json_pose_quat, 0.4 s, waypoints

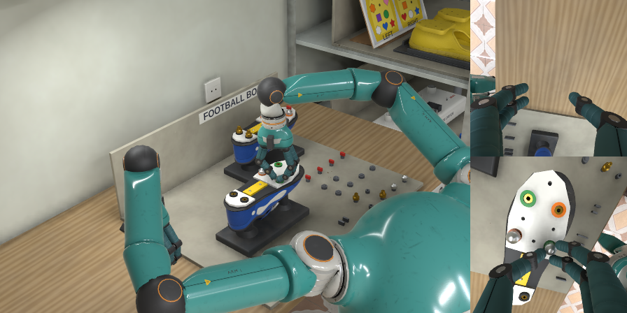R 473 56 173, -3 -3 -100, -78 -63 4, 8, tips 0 -12 143, 12 18 146, -12 8 143. L 349 458 177, 0 -1 -100, 91 41 0, 62, tips 0 40 145, 12 -39 146, -12 -39 147. Base. Camera -741 850 1076, 76 -42 -50, -51 -86 -5
{"right": {"position": [0.473, 0.056, 0.173], "rotation": [0.020, 0.902, -0.431, -0.008], "gripper": 0.008, "thumb": [0.000, -0.012, 0.143], "index": [0.012, 0.018, 0.146], "middle": [-0.012, 0.008, 0.143]}, "left": {"position": [0.349, 0.458, 0.177], "rotation": [0.004, 0.545, 0.838, -0.003], "gripper": 0.062, "thumb": [0.000, 0.040, 0.145], "index": [0.012, -0.039, 0.146], "middle": [-0.012, -0.039, 0.147]}, "base": [0.000, 0.000, 0.000]}

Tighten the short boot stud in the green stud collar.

{"right": {"position": [0.471, 0.054, 0.171], "rotation": [0.024, 0.998, -0.057, 0.002], "gripper": 0.021, "thumb": [0.000, -0.020, 0.145], "index": [0.012, 0.018, 0.147], "middle": [-0.012, 0.018, 0.146]}, "left": {"gripper": 0.063, "thumb": [0.000, 0.041, 0.145]}}
